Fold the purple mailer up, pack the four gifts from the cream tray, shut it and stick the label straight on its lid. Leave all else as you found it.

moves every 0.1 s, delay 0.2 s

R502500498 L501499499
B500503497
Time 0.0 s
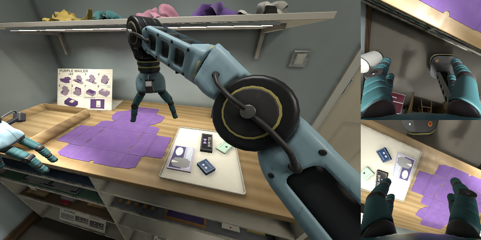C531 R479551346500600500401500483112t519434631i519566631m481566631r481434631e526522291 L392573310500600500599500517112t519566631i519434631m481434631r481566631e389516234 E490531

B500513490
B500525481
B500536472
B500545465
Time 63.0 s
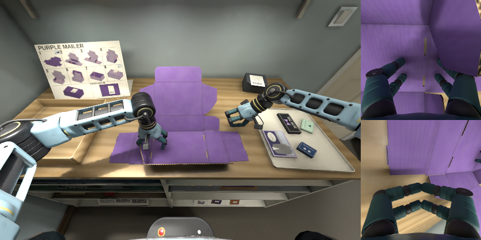C548 R557619353442581511419443490000t519496609i519508609m481507609r481494608e613553278 L472623325500600500400500498060t518539631i519462631m481462631r481538631e403568291 E500549

R493507536492532515500 Lm500499501
R495505524496522510500i500498498
R497503512498512505500 L500511498
hold
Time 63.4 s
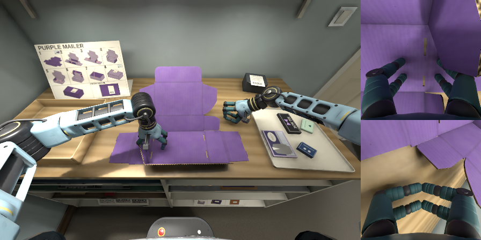C548 R555621366435572526433430526000t519495609i519508609m481507609r481494609e610557282 L472623325500600500400500498060t519538631i519462631m481462631r481538631e403568291 E500549

hold
hold
R499500500 Lt500495500r500500499
hold
Rt500501499
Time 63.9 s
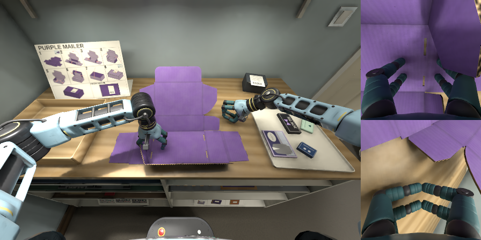C548 R554621367436571529435429529000t519495609i519508609m481507609r481494609e610557282 L472623325500600501400500498060t519538631i519462631m481462631r481538631e403568291 E500549

R498499500
Lr500500501
hold
Ri500499499
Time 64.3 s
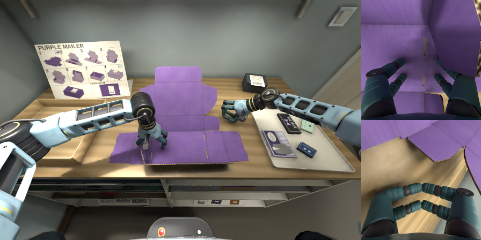C548 R554621367436571529435429529000t519495609i519508609m481507609r481494609e610557282 L472623325500600500400500498060t519538631i519462631m481462631r481538630e403568291 E500549

hold
Rt500500499
Lr500501500
R496500498500505500500
R489500494500514500500
R480500492500517500500i500498499
R472499492t500501500
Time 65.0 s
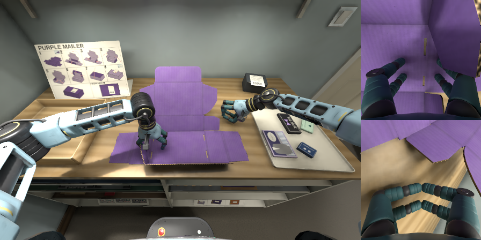C548 R553621367437571531436430531000t519495609i519508609m481507609r481494609e611557282 L472623325500600500400500498060t519538631i519462631m481462631r481538631e403568291 E500549

R472499488500502501500
R479500478500492500500t500502499
R486501468500485500500m500499499
R488501462500482500500 Lm500500499
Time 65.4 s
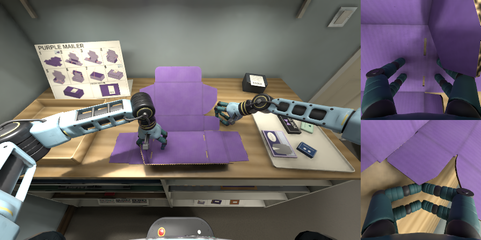C548 R545621363440571538440429538000t519495609i519508609m481507609r481494609e612553281 L472623325500600500400500498060t519538631i519462631m481462631r481538631e403568291 E500549

R484501460500480500500r500501499 Lt499495501r500501501
R479500463500477500500
R473501466500473500500 Lm500500501
R467501470500470500500
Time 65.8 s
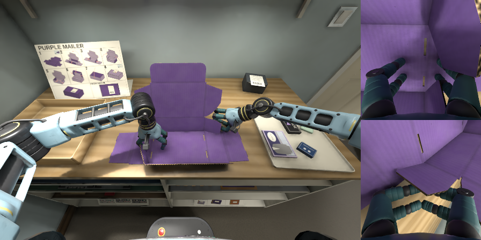C548 R540621351434571525434429525000t519495609i519508609m481508609r481494609e614554277 L471623325500600500400500498060t519538631i519462631m481462631r481538631e402568291 E500549

R462500475500473500500r500502499 Lt500494500
R459500481500481500500
R458499488500489500500m500498499
R459499493t500501499e480495521 Lr500501500
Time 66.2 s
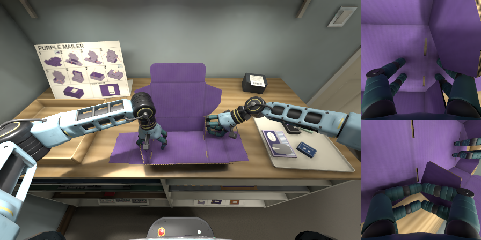C548 R528621340429571502429429501000t519495609i519508609m481507609r481494609e610556282 L472623325500600500400500497060t518539631i519462631m481462631r481538631e403568291 E500549

R472499492e488496512
R495500485e504497496 Lm500501500
R521501479m500499499e520498479 Lt500494499i500498500
R542501480
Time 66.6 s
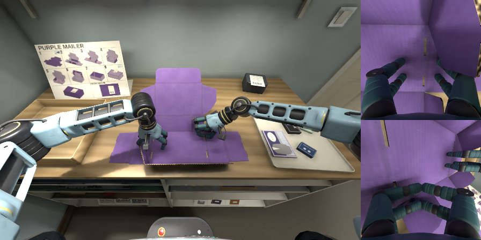C548 R518621336430571499429429498000t519495608i519508609m481507609r481494609e607556286 L472624324500600500400500498060t519538631i519462631m481461631r481538631e403568291 E500549

R553500480
R558499476r500501499
R558498469 Lt500497501
R555497461 Lt500498501
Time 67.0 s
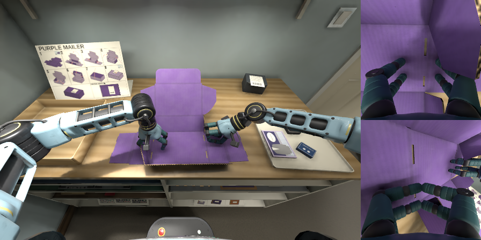C548 R531622330429571500429429498000t519495608i519508609m481507608r481494609e614555277 L472624325500600501400500498057t519536630i519462631m481462631r481538631e403569291 E500549

R547498455 Li500497501
R537498452 Lt500499500
R525500451 Lt500499500
R513501452r500502499 Lt500500501
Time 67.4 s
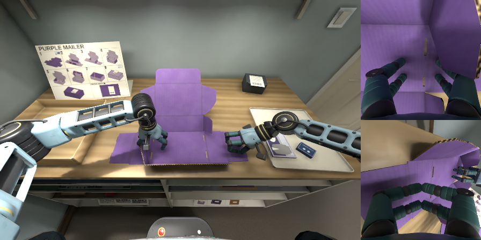C548 R549621317429571500429429498000t519495608i519508609m481507608r481494609e624555258 L472624325500600500400500498057t519536631i519463631m481462631r481539631e403569291 E500549

R505502452e503503453
R500503452e501504454 Lt500500501i500496501r500499500
R494503455i500499499e499503459 Lt500501501
R487502461e498501469 Lr500499501
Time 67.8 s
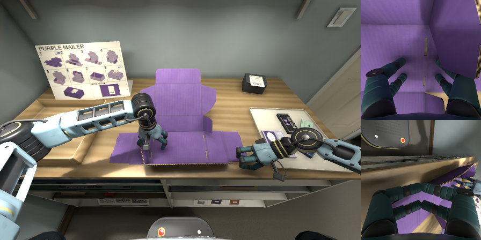C548 R554621301429571500429429498000t519495608i519508609m481507608r481494609e627555240 L472624325500600500400500498057t519536631i519463631m481462631r481539631e403568291 E500549

R478501471e498500487 Li500495501
R469501483e500500506 Lt500502501
R470500501e502500524 Lr500498500
R478500520m500498499e501501536 Lt500503501
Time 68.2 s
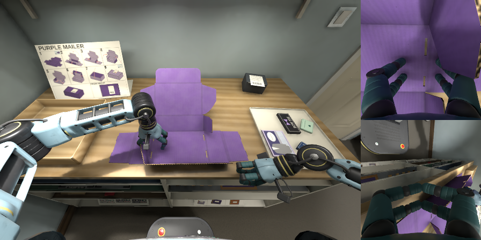C548 R549621288429571500429429498000t519495608i519508609m481507608r481494609e627556229 L472623325500600500400500498057t518536631i519463631m481463631r481539631e403568292 E500549

R486499534 Li500494501m500499501
R489500542
R487500544i500498499 Lt500504500
R482502543 Li500493501r500498500
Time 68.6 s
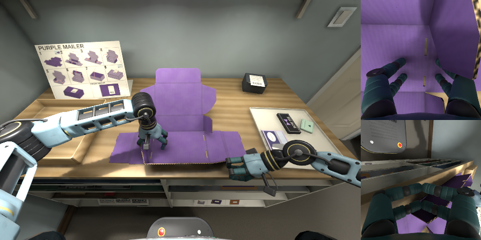C548 R542621294429571499429429498000t519495608i519508609m481507608r481494609e627556239 L472623325500600500400500498057t518536631i519463631m481463631r481539631e403568292 E500549

R475502539
R469502534 Lt500504500m500498500
R463501528e482499546
R458500520e480496544 Lt500505500i500492500
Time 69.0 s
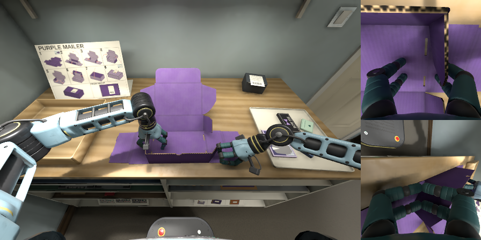C548 R536622308429571498429429498000t519495608i519508609m481507608r481494609e625556256 L472623325500600500400500498057t518536631i519463631m481463631r481538631e402568291 E500549

R456500511
R454501502 Lm500497500
R472499501t500498501i500501500m500501500r500499500 Lt500503501i500490501
R499496506t500489503i500510503m500509503r500490503 Li500490501r500497501
